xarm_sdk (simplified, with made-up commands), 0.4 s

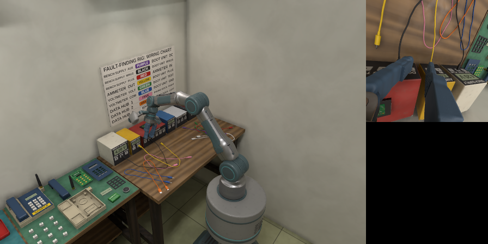R 672 61 118, 3 36 -93, 8 93 36, 32. Base. Camera -455 1008 1087, 56 -66 -51, -77 -64 -1
arm.set_servo_cartesian([671.8, 61.0, 117.9, 159.1, -0.2, 174.9])
arm.set_gripper_position(305)
base.move(0.0, 0.0, 0.0)

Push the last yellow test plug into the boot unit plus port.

arm.set_servo_cartesian([642.9, -31.8, 84.7, 156.9, -0.1, 166.7])
base.move(0.2, 0.1, 0.0)
